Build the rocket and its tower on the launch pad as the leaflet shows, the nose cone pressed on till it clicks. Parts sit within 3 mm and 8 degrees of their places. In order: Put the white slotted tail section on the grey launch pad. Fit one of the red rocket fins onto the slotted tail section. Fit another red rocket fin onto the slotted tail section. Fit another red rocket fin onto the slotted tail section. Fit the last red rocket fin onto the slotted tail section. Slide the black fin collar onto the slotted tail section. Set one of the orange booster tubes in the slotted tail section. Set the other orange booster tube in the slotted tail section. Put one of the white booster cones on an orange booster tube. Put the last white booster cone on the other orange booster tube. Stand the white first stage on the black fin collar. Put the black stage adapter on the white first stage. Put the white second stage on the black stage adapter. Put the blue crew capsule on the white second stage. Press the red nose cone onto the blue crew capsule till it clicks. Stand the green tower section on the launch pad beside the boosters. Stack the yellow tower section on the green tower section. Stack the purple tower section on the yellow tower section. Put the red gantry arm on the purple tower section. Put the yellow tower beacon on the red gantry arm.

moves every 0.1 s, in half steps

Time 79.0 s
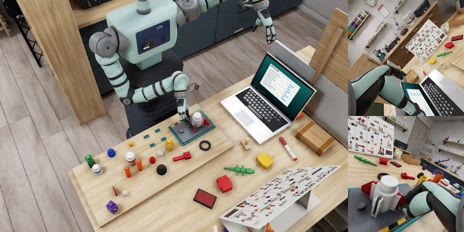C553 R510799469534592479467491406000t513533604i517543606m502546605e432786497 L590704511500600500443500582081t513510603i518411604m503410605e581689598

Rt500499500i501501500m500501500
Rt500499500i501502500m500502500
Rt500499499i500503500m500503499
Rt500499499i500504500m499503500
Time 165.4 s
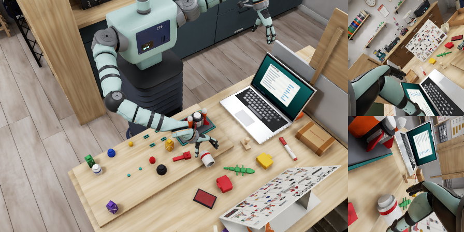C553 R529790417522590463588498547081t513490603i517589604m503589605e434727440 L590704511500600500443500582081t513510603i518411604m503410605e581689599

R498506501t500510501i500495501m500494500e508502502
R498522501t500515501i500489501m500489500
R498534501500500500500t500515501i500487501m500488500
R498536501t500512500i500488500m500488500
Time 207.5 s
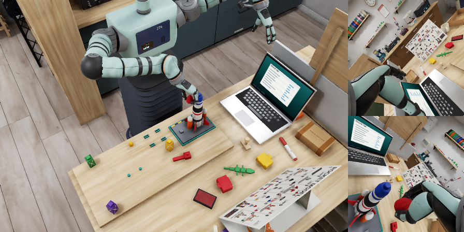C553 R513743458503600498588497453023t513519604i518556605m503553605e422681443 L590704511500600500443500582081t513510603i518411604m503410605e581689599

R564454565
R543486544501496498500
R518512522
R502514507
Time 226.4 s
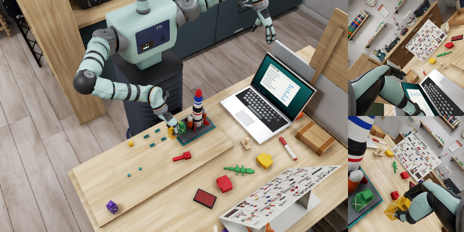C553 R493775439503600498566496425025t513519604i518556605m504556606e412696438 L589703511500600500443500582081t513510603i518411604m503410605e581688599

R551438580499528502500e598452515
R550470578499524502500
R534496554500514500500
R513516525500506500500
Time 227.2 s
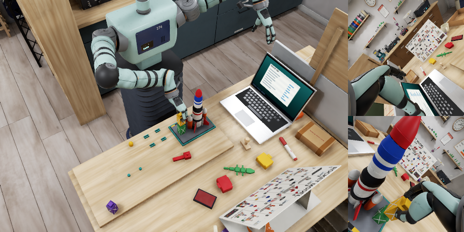C553 R502772453502600497554496416025t512519604i518556605m504556606e433691441 L589704511500600500443500582081t513510603i518411604m503410605e581689599

hold
R500498500499502502500
R501500498499502504500t503522494m500491497
R500502500
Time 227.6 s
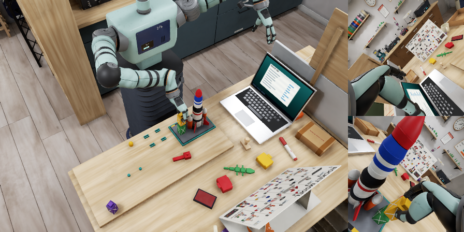C553 R503772453500600496554497416025t513519604i518556605m504556606e434691441 L590704511500600500443500582081t513510603i518411604m503410605e581689599

R498502499
R496502501
R496504501
R498506501
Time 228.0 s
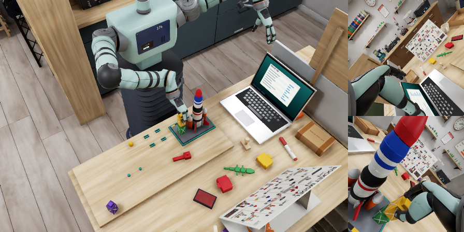C553 R502774453500600496554497416025t513519605i518556605m504556606e434692441 L590704511500600500443500582081t513510603i518411604m503410605e581689599

R496506501
R496506501
R496506501
R496506499
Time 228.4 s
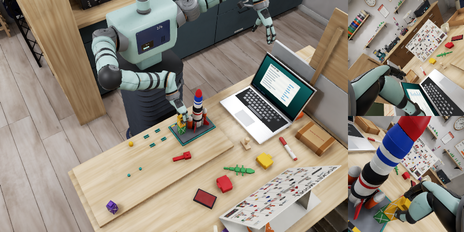C553 R502776453500600496554497416025t513519605i518556605m504556606e435694441 L590704511500600500443500582081t513510603i518411604m503410605e581689599

R496506499
R496502501
R498498501500502500500
R498498501
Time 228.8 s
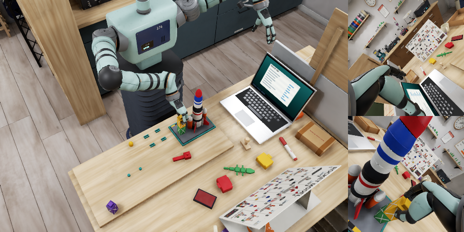C553 R502777453500600496553497415025t513519605i518556605m504556606e435694441 L590704511500600500443500582081t513510603i518411604m503410605e581689599

R498498501500500500500
Rt501517495i499490497m500494497
Rt500506499i500497499m500498499
R496496499t500499500i500501500m500501500
Rt500499500i500501500m500501500
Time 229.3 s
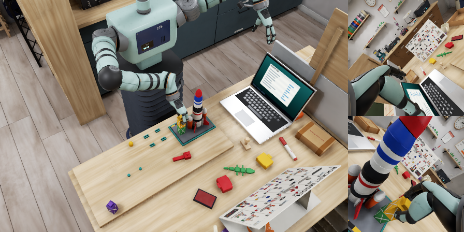C553 R502776453500600497553497415028t513517605i518557605m504557606e435694441 L590704511500600500443500582081t513510603i518411604m503410605e581689599

Rt500498500i500502500m500502500
Rt500498500i500502500m500502500
Rt500495500i500505500m500507500
R498496501t500491500i500510500m500511500
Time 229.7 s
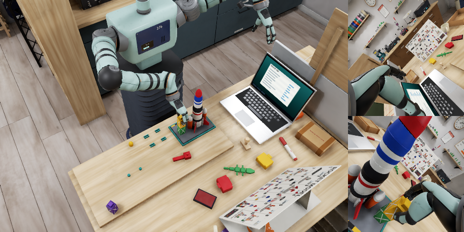C553 R502776453500600496553497415036t513514605i518561605m504562606e435694441 L590704511500600500443500582081t513510603i518411604m503410605e581689599

R498486501t500487500i500515500m500515500
R494474498t500485500i500517500m500517500
R479466479500502500500i500513500
R459464454500506500500
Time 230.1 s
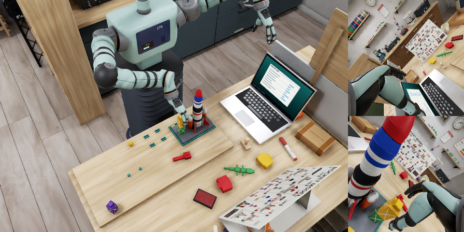C553 R499771450500600497552497415069t513498605i518580606m504580606e431691441 L590704511500600500443500582081t513510603i518411604m503410605e581689599

R440474428501514498500
R425492410501524496500e414494495
R417502400499534498500
R418506398498540499500
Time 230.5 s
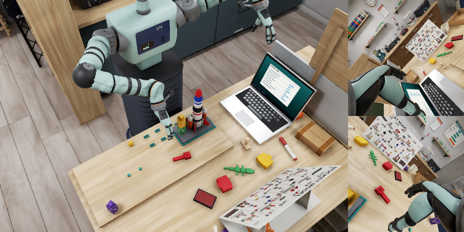C553 R483770429501600497534496406072t513497605i518581605m504581606e413689440 L589704511500600500443500582081t513510603i518411604m503410605e581689599

R420510399500542500500
R420512399500542500500
R420512399498542501500e468508503
R422514399498542501500e479506502
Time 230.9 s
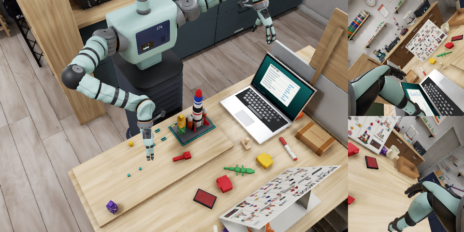C553 R466773406500600497502497400072t513497605i518581605m504581606e402692440 L590704511500600500443500582081t513510603i518411604m503410605e581689599

R422514399499542502500
R419516401499540502500
R420518399498540499500
R422518399498542499500
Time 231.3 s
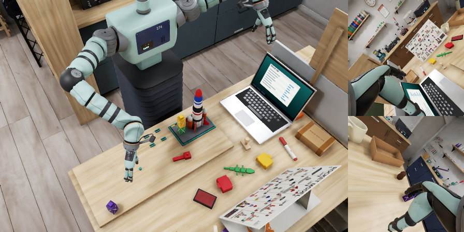C553 R448777383499600498471498404072t513497605i518581605m504581606e399696440 L590704511500600500443500582081t513510603i518411604m503410605e581689599

R421518401498540501500
R425520402498536501500
R433520411498528501500e539540489
R441518426498520501500e538542491
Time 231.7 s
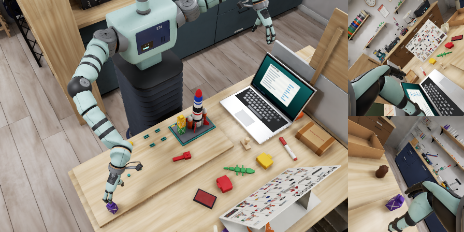C553 R433782362498600498448498414072t513497605i518581605m504581606e404704437 L589704511500600500443500582081t513510603i518411604m503410605e581689599

R459512448496510501500e523542494
R476510470e516532496
R489506488
R499498498
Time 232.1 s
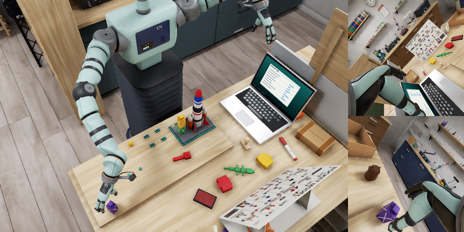C553 R428784356498600497446496416072t513497605i518581605m504581606e407710437 L589703511500600500443500582081t513510603i518411604m503410605e581688599

hold
hold
hold
hold
hold
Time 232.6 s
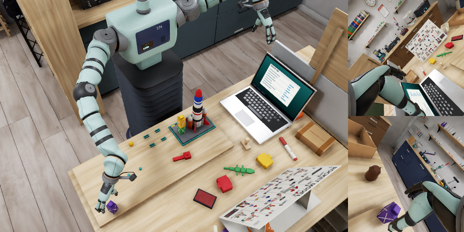C553 R428785356498600497446496416072t513497605i518581605m504581606e408710437 L590704511500600500443500582081t513510603i518411604m503410605e581688599

R501496504
hold
hold
R499514502t500502500i499498500m500499500
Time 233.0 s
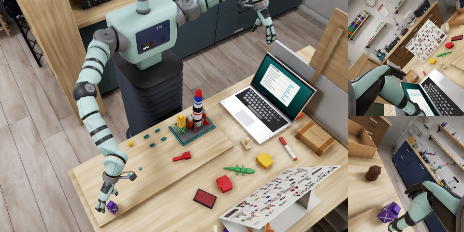C553 R428785356498600497446496416072t513497605i518581605m504581606e408710437 L589703511500600500443500582081t513510603i518411604m503410605e581688599

R499530502t500507500i499493500m500493500
R499534502t500511500i500489500m500489500
R499534504t499511500i500489500m500489500
R499526504t499510500i500489500m500488500
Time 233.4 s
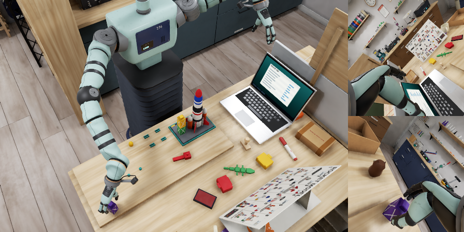C553 R428793356498600497446496416049t513508605i518569606m504570606e410716437 L590704511500600500443500582081t513510603i518411604m503410605e581688599

R498516501t500510500i500488500m500488500
R499506502t500510500i500488500m500487500
Rt500510500i500494500m500494500
Rt500509500i500494500m500494500
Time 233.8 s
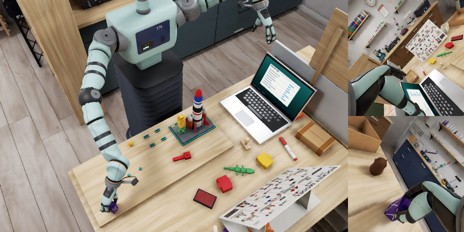C553 R428795356498600497446496416028t513518605i518558606m504558606e411718437 L590704511500600500443500582081t513510603i518411604m503410605e581688599

Rt501504499i500495499m500497499
Rt501511497i500489497m500494497
Rt502520493i499485495m500492496
R500490506
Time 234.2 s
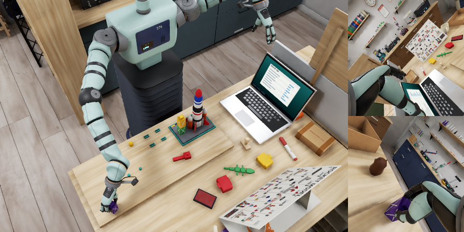C553 R428795356498600497446496416025t513518604i517556605m503556605e411718437 L590704511500600500443500582081t513510603i518411604m503410605e581688599

R503476509t502523493i499485495m500491497
R519462529500496500500
R541454558502490501500m500492498
R557446580502482501500e471430506
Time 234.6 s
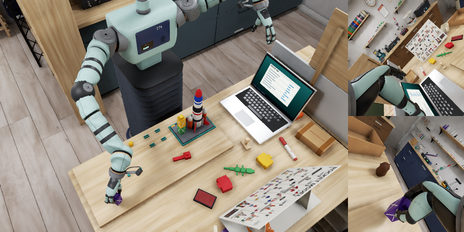C553 R435787364498600496451496413025t513518604i517555605m503556605e406709437 L589703511500600500443500582081t513510603i518411604m503410605e581688599

R567444591500474500500e474432511
R571446597502468501500e471444514
R573444597502462499500e482452511
R573450599502460499500
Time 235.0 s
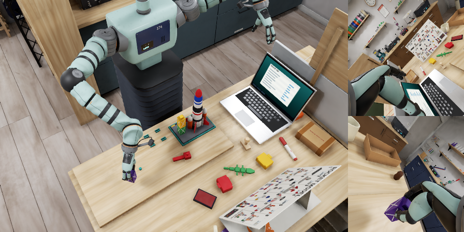C553 R451775385499600495475495403025t513518604i517555605m503556605e400696440 L590704511500600500443500582081t513510603i518411604m503410605e581689599

R573448599502460501500
R574450600502462501500
R575452598504462499500t501522493m501492497
R574452600504460501500
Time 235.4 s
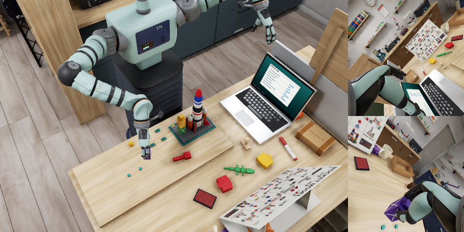C553 R467765407500600496504496400025t513519604i517555605m503556605e399689442 L590704511500600500443500582081t513510603i518411604m503410605e581689599

R574454600502460501500e528470504
R576456600501460498500e536468505
R576460602502460501500
R576462602502460501500
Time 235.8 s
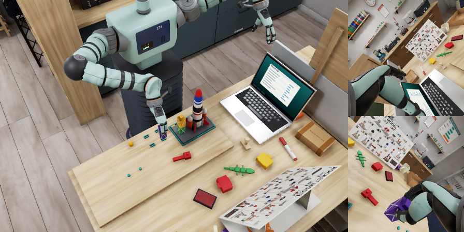C553 R486755432501600496537496407025t513519604i517555605m504556605e409681443 L590704511500600500443500582081t513510603i518411604m503410605e581689599

R578466603502462499500
R574478602502468499500
R570494594500476500500
R553506572500484500500
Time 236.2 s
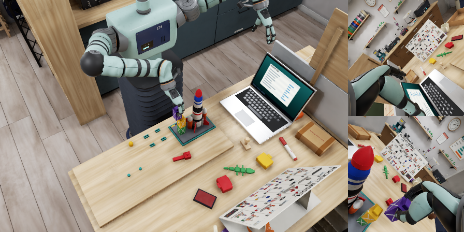C553 R499754450501600496553496415025t513519604i517555605m504556605e422679444 L590704511500600500443500582081t513510603i518411604m503410605e581689599

R529518542502492499500
R511518520502496499500
R500508506t500522494
R496500501
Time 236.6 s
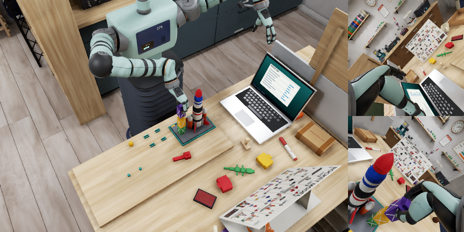C553 R502757454502600497555497417025t512518604i517555605m504556605e429680444 L590704511500600500443500582081t513510603i518411604m503410605e581689599

hold
hold
hold
hold
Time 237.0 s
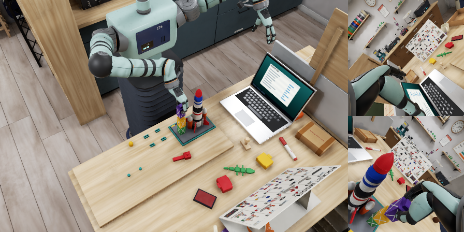C553 R502757454502600497555497417025t511518604i517555605m504556605e429680444 L590704511500600500443500582081t513510603i518411604m503410605e581689599

hold
R494498498
hold
R496496501
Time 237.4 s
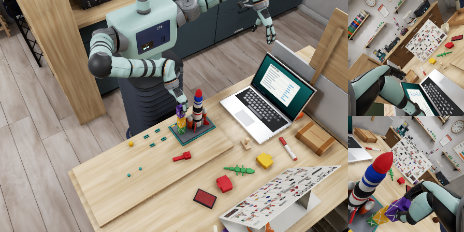C553 R502757453502600497555497417025t511518604i517555605m504556605e428681444 L590704511500600500443500582081t513510603i518411604m503410605e581689599

Rt503522494i500487496
R498498501500502500500
R502498501500506500500
R504500499500510500500
hold
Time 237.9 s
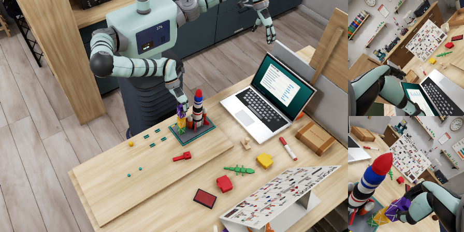C553 R503757453502600497551497414025t512518604i517555605m504556605e430680444 L590704511500600500443500582081t513510603i518411604m503410605e581689599

R498502499
R496504501
R496506501
R496506501
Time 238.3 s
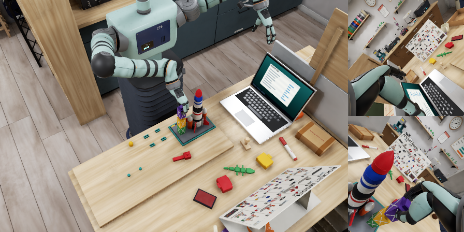C553 R503759453502600497551497414025t512518604i517555605m504556605e431681444 L590704511500600500443500582081t513510603i518411604m503410605e581689599

R496506501
R496506501
R496506501
R496506501
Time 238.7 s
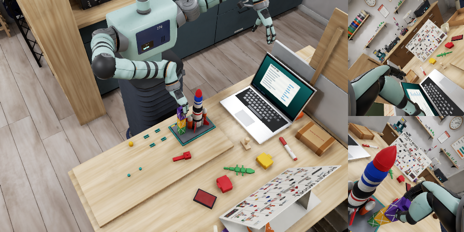C553 R503761453502600497551497414025t512518604i517555605m504556605e431683444 L590704511500600500443500582081t513510603i518411604m503410605e581689599

R496506501
hold
hold
hold
Rt501511498i500493498m500496499
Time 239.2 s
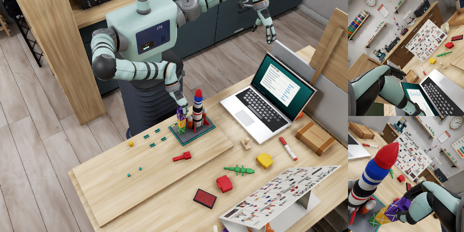C553 R503762453501600497551497414025t512518604i517555605m504556605e432683444 L590704511500600500443500582081t513510603i518411604m503410605e581689599

Rt499500500i500499500m500499500
R496496501t500499500i500501500m500501500
Rt500499500i500502500m500502500
Rt500499500i500503500m500503500
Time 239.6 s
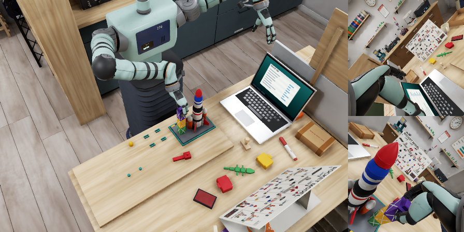C553 R502761453502600497551497414029t512515605i518557605m504557606e431683444 L590704511500600500443500582081t513510603i518411604m503410605e581689599

Rt500498500i500503500m500503500
R498494501t501494500i500509500m500509500
R498484501t501490500i500514500m500513500
R498470499500496500500t501486500i500517500m500517500
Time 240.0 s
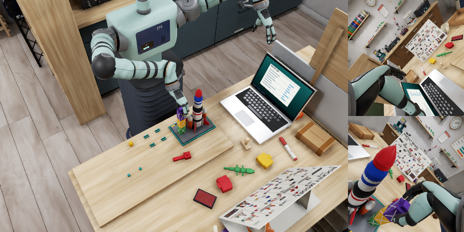C553 R503759453501600497551497414048t512508605i518568606m503568606e431682444 L590704511500600500443500582081t513510603i518411604m503410605e581689599

R498454491499484502500t500486500i500516500m500516500
R500446479498470506500m500511499
R503468468496454507500m500505499e452504492
R504498459495440509500t500499500e455528484
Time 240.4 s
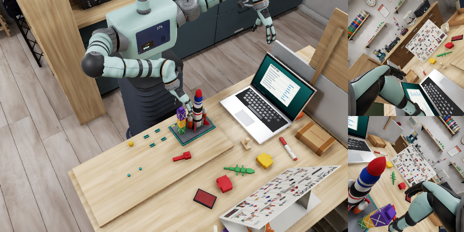C553 R504752448498600495573498432072t512497605i518581606m503581605e423680443 L590704512500600500443500582081t513510603i518411604m503410605e581689599

R504518459495434509500e459536483
R502524465493432508500
R500526471491432508500
R502526473490434505500
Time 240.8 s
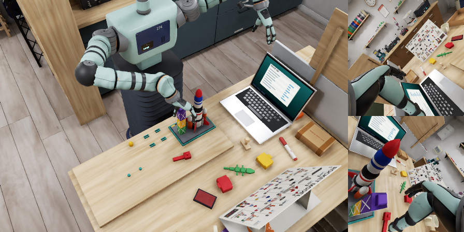C553 R505757440495599487597502477072t512497605i518581606m503581605e416687440 L590704511500600500443500582081t513510603i518411604m503410605e581689599

R501528475491436503500
R501528477489436503500
R500528479487436502500
R498528479487438500500
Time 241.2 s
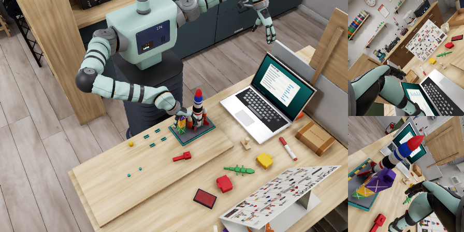C553 R506764434501598478597504525072t512497605i518581606m503581605e414694438 L590704511500600500443500582081t513510603i518411604m503410605e581689599

R498528479489438501500
R498528480488440498500
R499530481489440497500
R499530483489442497500
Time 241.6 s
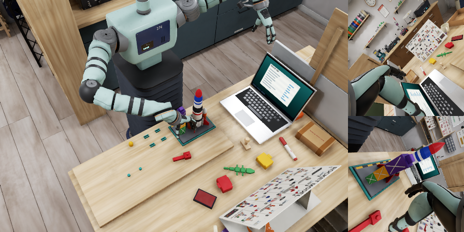C553 R506771429514595474576507565072t512497605i518581606m503581605e414707436 L590704511500600500443500582081t513510603i518411604m503410605e581689599

R499528483489442495500
R499528483489444495500
R499530483492446493500
R498528485492446491500
